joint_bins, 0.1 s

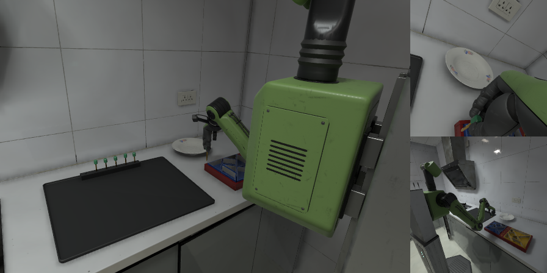R joints 20 26 116 -110 43, 507 -342 125, 0 0 -100, 69 -72 0, 6, tips 15 36 124, 24 57 125, 7 56 126, -10 43 56. Torso joints 676. Base. Camera -64 441 550, 56 -75 -36, -79 -62 6

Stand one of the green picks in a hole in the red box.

128 128 128 128 128 0 128 128 128 128 128 128 128 128 128 128 128 128 128 128 128 117
